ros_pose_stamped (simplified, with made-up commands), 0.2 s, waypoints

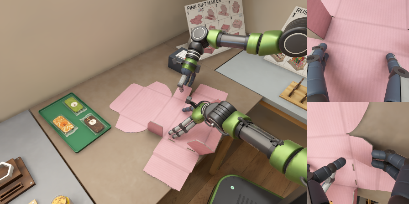R 551 -131 49, 0 20 -98, 1 -98 -20, 50, tips 0 -33 130, 12 34 131, -12 35 131. L 489 26 20, 64 12 -75, 14 -99 -5, 126, tips 0 74 146, 12 -74 147, -12 -74 146. Base. Camera 302 547 692, 36 -59 -72, -85 -53 1
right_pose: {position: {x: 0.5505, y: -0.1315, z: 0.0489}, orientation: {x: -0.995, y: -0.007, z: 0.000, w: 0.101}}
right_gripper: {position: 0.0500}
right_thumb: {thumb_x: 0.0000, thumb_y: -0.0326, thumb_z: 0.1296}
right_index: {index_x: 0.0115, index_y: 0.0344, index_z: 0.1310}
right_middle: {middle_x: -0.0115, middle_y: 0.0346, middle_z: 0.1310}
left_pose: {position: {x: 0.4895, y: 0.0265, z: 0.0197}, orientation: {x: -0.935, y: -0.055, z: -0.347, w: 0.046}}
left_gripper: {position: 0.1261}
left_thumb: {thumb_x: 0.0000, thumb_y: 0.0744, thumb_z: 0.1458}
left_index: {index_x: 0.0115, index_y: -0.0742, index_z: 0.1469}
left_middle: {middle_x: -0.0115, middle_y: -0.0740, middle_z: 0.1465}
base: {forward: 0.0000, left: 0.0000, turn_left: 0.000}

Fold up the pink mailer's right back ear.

right_pose: {position: {x: 0.5498, y: -0.1095, z: 0.0617}, orientation: {x: -0.994, y: -0.008, z: 0.001, w: 0.104}}
right_gripper: {position: 0.0414}
right_thumb: {thumb_x: 0.0000, thumb_y: -0.0328, thumb_z: 0.1292}
right_index: {index_x: 0.0115, index_y: 0.0262, index_z: 0.1292}
right_middle: {middle_x: -0.0115, middle_y: 0.0255, middle_z: 0.1294}
left_pose: {position: {x: 0.4879, y: 0.0283, z: 0.0082}, orientation: {x: -0.937, y: -0.055, z: -0.340, w: 0.050}}
left_gripper: {position: 0.1169}
left_thumb: {thumb_x: 0.0000, thumb_y: 0.0668, thumb_z: 0.1486}
left_index: {index_x: 0.0115, index_y: -0.0741, index_z: 0.1470}
left_middle: {middle_x: -0.0115, middle_y: -0.0512, middle_z: 0.1523}
base: {forward: 0.0001, left: 0.0001, turn_left: 0.000}
